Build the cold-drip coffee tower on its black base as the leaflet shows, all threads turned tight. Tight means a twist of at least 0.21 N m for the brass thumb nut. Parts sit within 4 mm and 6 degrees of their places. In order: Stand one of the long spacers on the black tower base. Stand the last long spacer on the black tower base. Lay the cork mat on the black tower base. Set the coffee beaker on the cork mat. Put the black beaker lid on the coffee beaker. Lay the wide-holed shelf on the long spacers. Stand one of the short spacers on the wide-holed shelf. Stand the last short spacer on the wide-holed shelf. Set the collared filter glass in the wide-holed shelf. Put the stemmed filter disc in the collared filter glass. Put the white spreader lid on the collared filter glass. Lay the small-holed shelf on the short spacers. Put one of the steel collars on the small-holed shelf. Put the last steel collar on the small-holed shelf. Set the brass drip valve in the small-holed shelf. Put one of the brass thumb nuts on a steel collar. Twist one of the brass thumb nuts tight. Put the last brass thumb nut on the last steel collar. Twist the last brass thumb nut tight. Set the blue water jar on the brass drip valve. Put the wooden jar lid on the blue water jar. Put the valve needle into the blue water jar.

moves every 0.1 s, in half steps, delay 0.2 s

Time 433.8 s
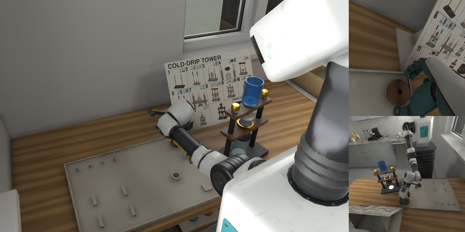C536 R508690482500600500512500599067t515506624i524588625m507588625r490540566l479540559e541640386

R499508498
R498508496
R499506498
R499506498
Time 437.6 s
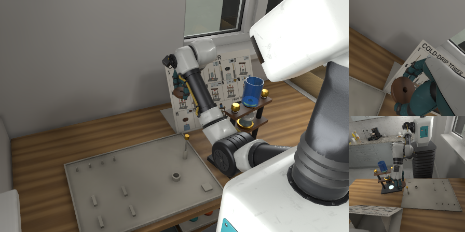C536 R510634483500600501465499594053t515512625i524580625m507580626r490542556l478542551e542631397

R588430522
R603446511
R607452496
R605460474
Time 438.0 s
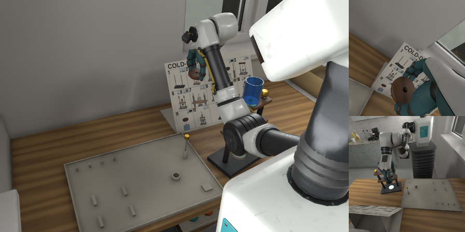C536 R524619487500600500464500593053t515512625i524580625m507580626r490542556l478542551e550622407

R601464456
R599466442
R595468435
R591470435
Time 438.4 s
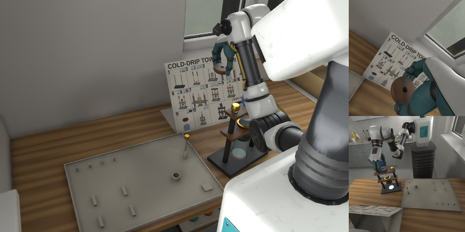C536 R542612484500600500464500593053t515512625i524580625m507580626r490542556l478542551e568623411

R582472439
R568476448
R551482458
R526488475
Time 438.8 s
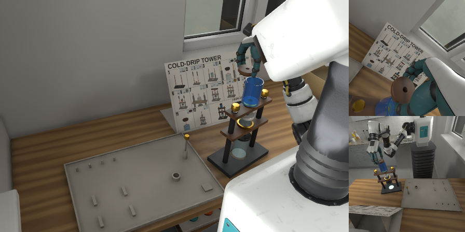C536 R562607471500600501464499593053t515512625i524580625m507580626r490542556l478542551e596623409

R506492488
hold
hold
hold
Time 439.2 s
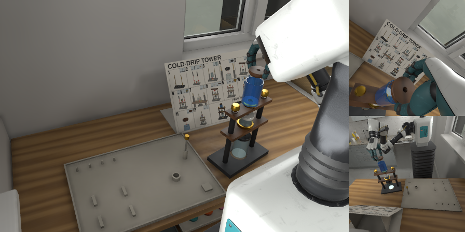C536 R568605466500600500464500593053t515512625i524580625m507580626r490542556l478542551e616615405

hold
hold
R499496498
hold
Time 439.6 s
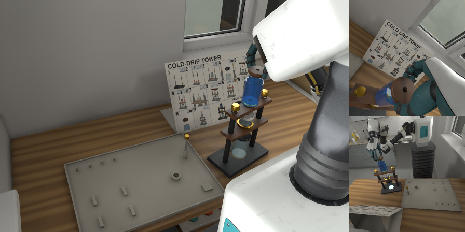C536 R567605467500600500464500593053t515512625i524580625m507580626r490542556l478542551e616615405

hold
R498508501
R497518504
R496522502
R496518500
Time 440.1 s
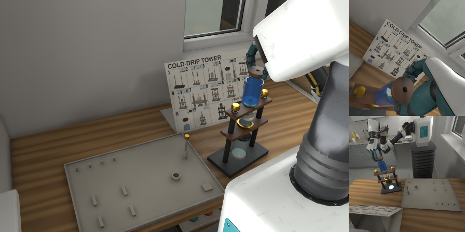C536 R568606467500600500464500593053t515512625i524580625m507580626r490542556l478542551e616615405

hold
hold
hold
hold
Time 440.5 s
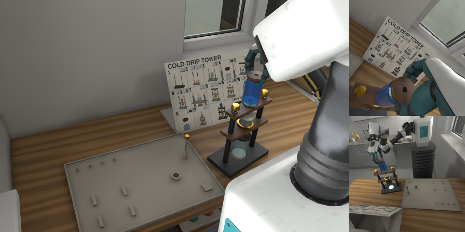C536 R567610467500600500464500593053t515512625i524580625m507580626r490542556l478542551e618616403

hold
hold
R496498497
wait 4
R497500499
R496504497
R496508497
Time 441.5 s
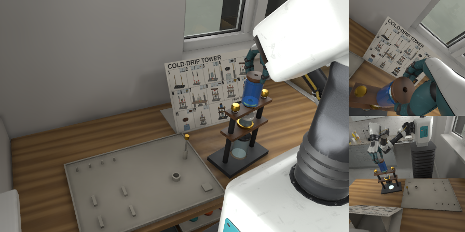C536 R567610467500600500464500593053t515512625i524580625m507580626r490542556l478542551e618617403

R496508497502500499500
R497508499
R499506498
R499502498
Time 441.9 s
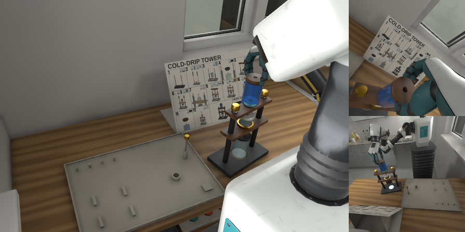C536 R567612467500600500464500593053t515512625i524580625m507580626r490542556l478542551e619617402

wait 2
Rt501506500i499497500m500497500
R497496499t500499500i500500501m500499500
Rt500498500i500502500m500502500
R497492499t500496500i500504500m500504500
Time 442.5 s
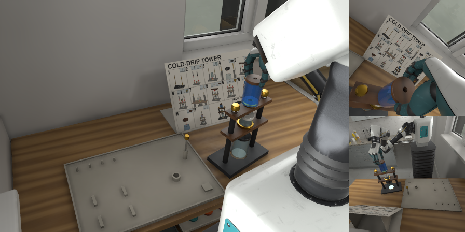C536 R567613467500600500464500593054t515512625i524580625m507581626r490542556l478542551e620617401

R496482497t500492500i500510500m500510500r500499502l500499501
R496470497i500508500r500497503l500499504
R496458497t500496500r500499506l500499503
R497452499m500501500r500500504l501499505
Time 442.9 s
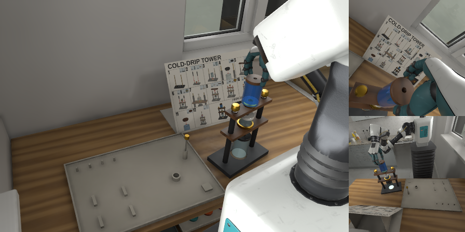C536 R567612467500600501464499593068t515505625i524588626m507588626r490541557l478541552e619617402

R497464499r500499503
Rr500500502l501499504
Rr500500502l500500502
Rr500500502l500500502
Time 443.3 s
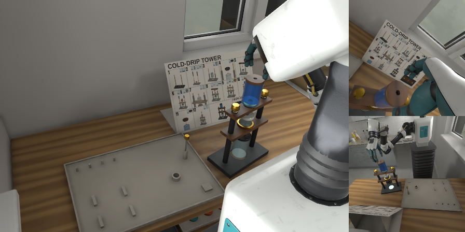C536 R567605467500600501464499593073t515503625i524590626m507591626r490540563l479540557e613616406

Rr500500502
R489498505t500511500i500489500m499488500r500500502
R473500522
R449504542498500501500t500510500i500490500m500488500
R428510559t500510500i500488500m500488500
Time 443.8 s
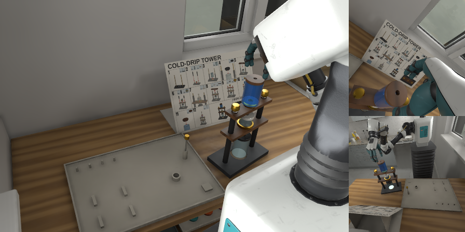C536 R567605468500600501464499593067t515505625i524588626m507588626r490540565l479539560e611617407

R415512567t500509500i500494500m500494500
R410512572t500509499i499493499m500494499
R408514568t500502499i499496499m500496499
R407520560t500505499i499493499m500494499r500501498l500500498
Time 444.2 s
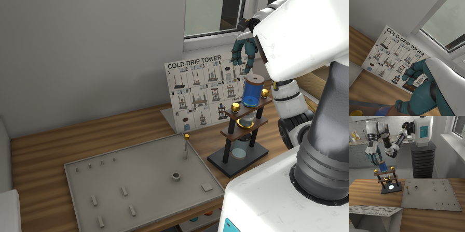C536 R555607478499600499464501593038t515519625i524573626m506572626r490540566l479539560e583622412

R406534536t500499500i500501500m500499500r500501500l500499500
R408548502502500499500t500505500i500499500m500499500r500500499l500500499
R419562465t500499500i500501500m500501500r500500501l500500501
R436566435t500504500i500497500m500499500r500500499l500500499
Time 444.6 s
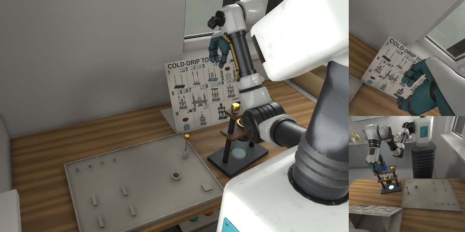C536 R537612490499600499464501593028t515524624i523567625m506567625r490541565l479539559e561617413

R451566419t500499500i500501500m500502500r500500501l500500501
R459566413
R464572415
R468580422
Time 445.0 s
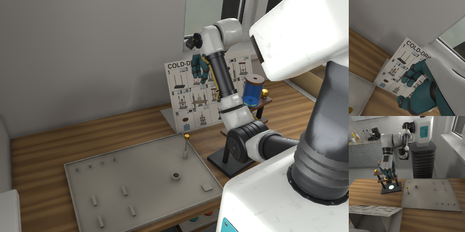C536 R523625480500600499464500593026t516526624i523567625m506567625r490540565l478539559e552629403

R472590436
R479600452
R488602470498500501500
R495600485
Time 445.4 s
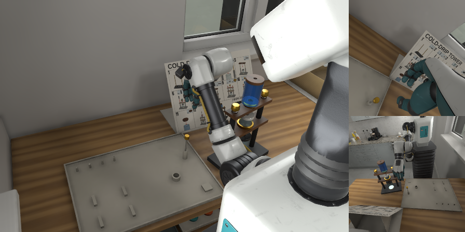C536 R517640466499600500464500593030t515525624i523569625m506569625r490540566l478539560e548643387

R499584494
R501566497
R499540498
R499518498
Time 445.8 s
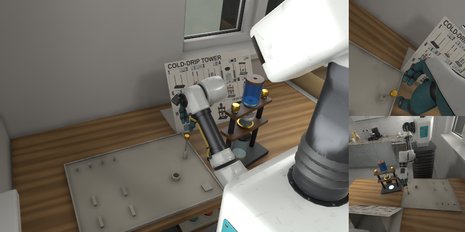C536 R516660462499600499464501593030t515524624i523569625m506569625r490540566l478539560e551651377

hold
hold
hold
hold
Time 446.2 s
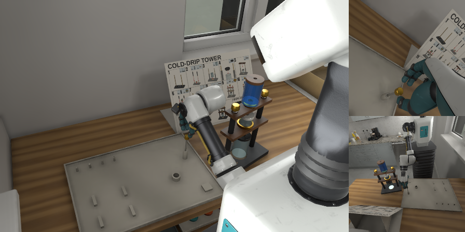C536 R516666462499600499464501593030t515524624i523569625m506569625r490540566l478539560e552652375

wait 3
R499508498
R499520498502500499500
R498526496
R498520496
R498510496
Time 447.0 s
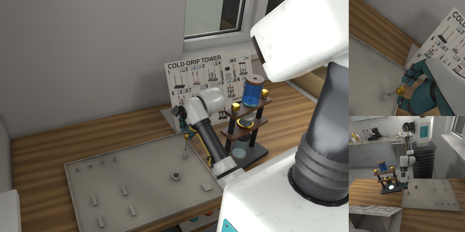C536 R516669462499600499464501593030t515524624i523569625m506569625r490540566l478539560e553653374

hold
R501498497
Rt500504500i500497500m500495500
hold
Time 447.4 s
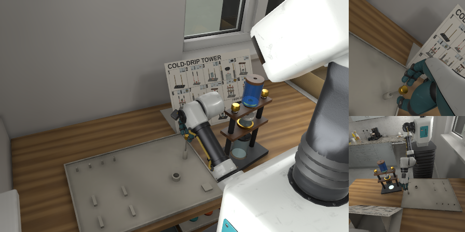C536 R515671462499600499464500593030t515524624i523569625m506569625r490540566l478539560e553653373

Ri500497500m500495500
Rt500503500i500497500m500495500
Ri500497500m500495500
Rt500503500i500497500m500495500
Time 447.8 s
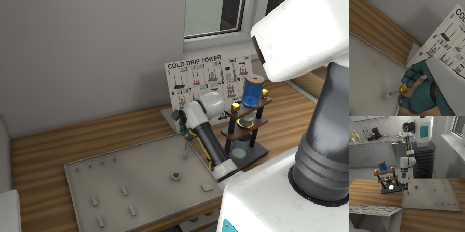C536 R516671462499600499464500593021t515528624i523566625m506564625r490540566l478539560e554654373

Rt499503500i500497500m500495500
Rt499503500i500497500
Rt500503500i500496500
Rt500499500
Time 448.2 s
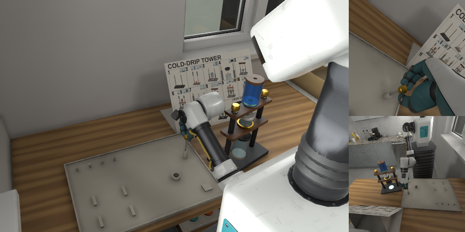C536 R516671462499600499464500593013t515531624i523562625m506558625r490540566l478539560e554654373

Rt500503499i500500499m500498499
Rt501508498i500499499m500497498r500500498l501500498
Rt501512497i499497499m500495498r500500497
Ri499495499l501500497
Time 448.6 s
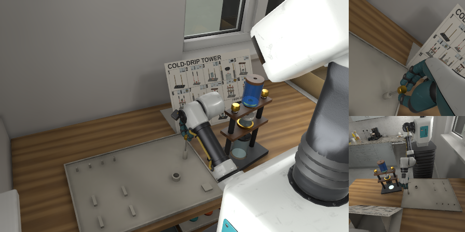C536 R516671462499600499464500593012t515532624i524561625m506556625r490540566l478539560e554654373

Rt500505499i499495499m500497499r500500497
Rr500500497l501500497
hold
Rt500507498r499500497l500500498
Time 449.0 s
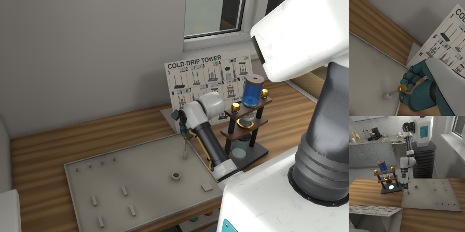C536 R516671462499600499464500593009t515534624i523562625m506554624r491540562l479539556e554654373

Rl500500498
Rm500498500r500501497
R499486498r500501498l500501498
R499470498
R499444498
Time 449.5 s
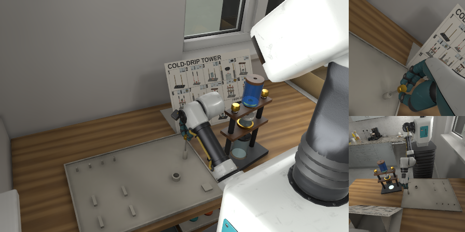C536 R516671462499600499464500593009t515534624i523561625m506554625r490541558l479539553e554654373

R498420496i499494499m500497499r500501499l500501499
R496400500
R493390503
R490384511
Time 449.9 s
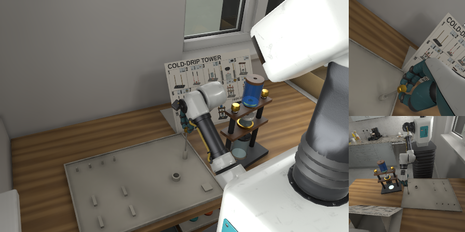C536 R516660462499600500464500593009t515534624i523561626m506554625r490541557l478541552e552652375

R485384516
R483386521
R481388525
R478386528
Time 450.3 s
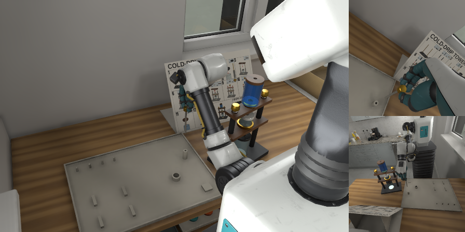C536 R513639465499600500464500593009t515534624i523561626m507554625r490542557l478541551e545643385

R476388529
R477388531502498499500
R476390529
R477388531
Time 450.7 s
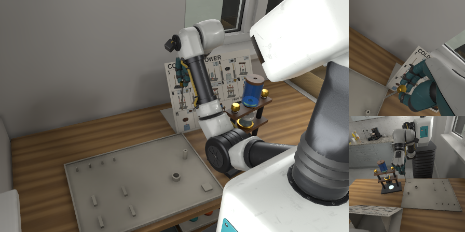C536 R509617471500600499464501593009t515534624i523561626m507554625r490542557l478541551e538628396

R476390529
R476390529
R477396526t501508498i499494498r499501499l500501500
R482410522t500507498m500498499
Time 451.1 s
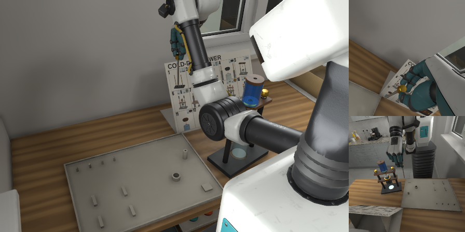C536 R505597478500600499463501593009t515534624i523561626m507554625r490542557l478541551e533608405

R486426518502500499500
R490450511
R495472504i499495498
hold
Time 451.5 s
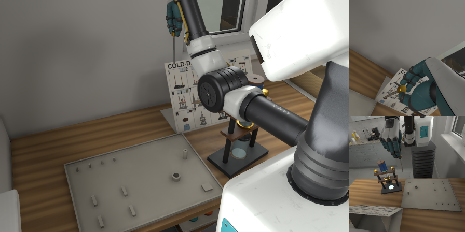C536 R501581482500600499463501593009t515533624i523560626m507554625r490543556l478542551e530589408

hold
hold
hold
hold
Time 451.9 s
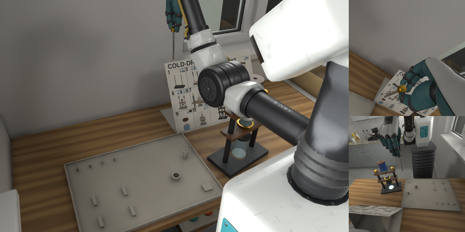C536 R501579483500600500463500593009t515533624i523561625m507554625r490543556l478542551e530586408

R497498495
hold
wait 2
B499500499
B495499490
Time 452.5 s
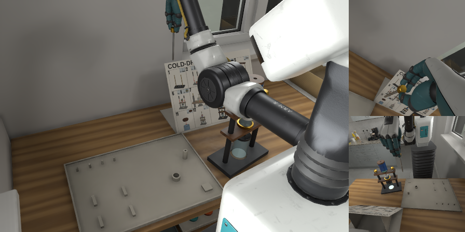C536 R501579483500600500463500593009t515533624i523561625m507554625r490543556l478542551e530586408

B487498474
B477497458
B469496445
B465496437
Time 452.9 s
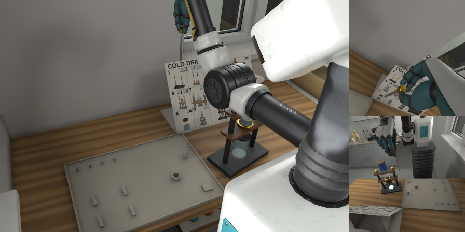C536 R511580483501600500468501595009t515533624i523561625m507554625r490543556l478542551e535586407

B466496436
B469496442
B475497453
B484498470
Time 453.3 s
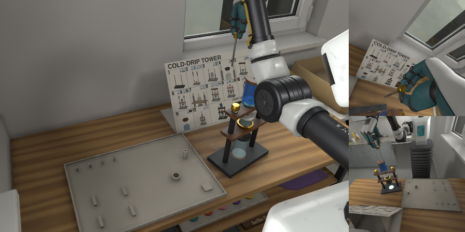C536 R553578472500600500485500599009t515533624i523561625m507554625r490543556l478542551e560586396

hold
hold
hold
hold
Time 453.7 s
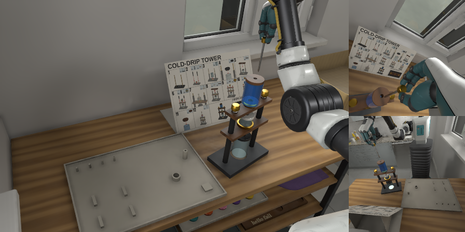C536 R568578466500600500493500600009t515533624i523561625m507554625r490543556l478542551e573586387

hold
hold
hold
hold
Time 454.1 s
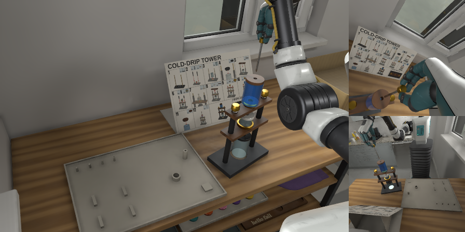C536 R568579468500600500493500600009t515533624i523561625m507554625r490543556l478542551e573586388

hold
hold
hold
R502504495503500501500
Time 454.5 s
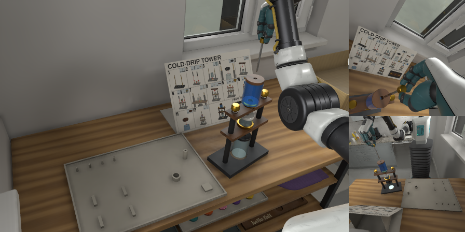C536 R568579468500600500493500600009t515533624i523561625m507554625r490543556l478542551e573586388

R504514494504500503500t501507498
R502518495
R500514496
R498506496
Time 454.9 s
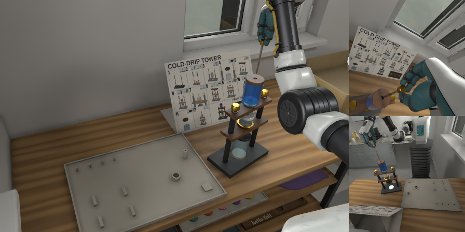C536 R568581467499600501493499600009t515533624i523561625m507554625r490543556l478542551e573588388

hold
hold
hold
R498500496
R498506496
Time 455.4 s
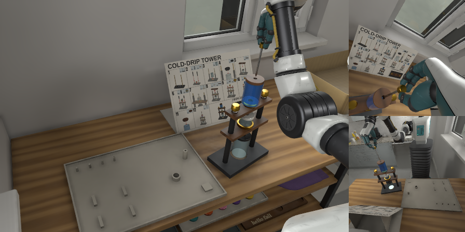C536 R568583467499600501493499600009t515533624i523561625m507554625r490543556l478542551e573591387

R498518496503500501500
R498530496
R498548496
R499560498
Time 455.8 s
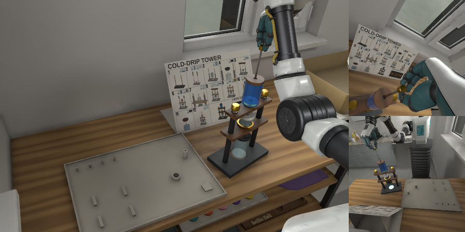C536 R568586467499600502493498600009t515533624i523561625m507554625r490543556l478542551e573593387

R501566497
R500562496
R498546496
R498532496
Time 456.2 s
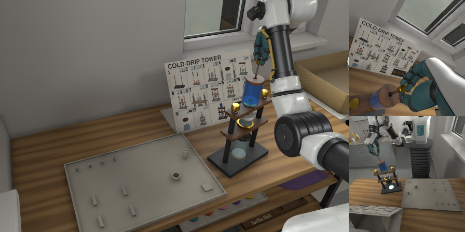C536 R568598467499600502493497600009t515533624i523561625m507554625r490543556l478542551e574603385

R498516496
hold
hold
hold
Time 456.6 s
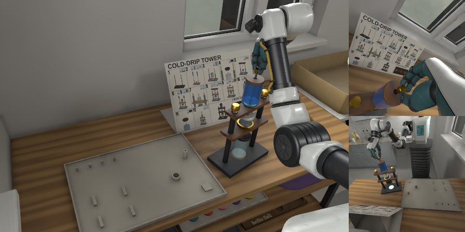C536 R568605467499600502493498600009t515533624i523561625m507554625r490543556l478542551e575609383

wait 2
R498500496
R499504498499500498500
R499506498
R498506496
R498506496
